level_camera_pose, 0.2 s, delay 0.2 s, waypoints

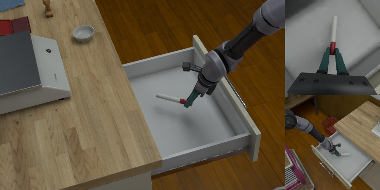R 76 1207 1187, -41 89 18, 39 0 92, 17. Camera 2034, -5 70 71, 100 7 0
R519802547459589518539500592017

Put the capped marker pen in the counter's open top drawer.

R519811547459589518539500592000
